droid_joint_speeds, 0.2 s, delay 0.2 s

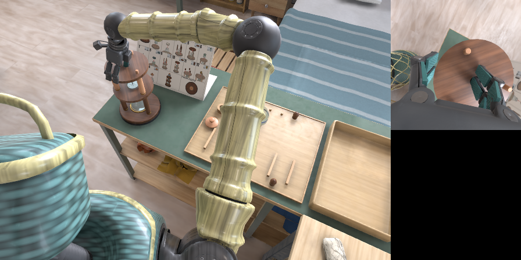R joints 116 17 66 92 118 58 -9, 771 139 311, 8 28 -96, 96 -27 0, 82. Torso joints 687. Camera 1 -215 1065, 54 3 -84, 3 -100 -2

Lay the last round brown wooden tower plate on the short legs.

[0.00, -0.01, 0.00, 0.00, 0.00, 0.00, 0.01, 0.13, 0.000]
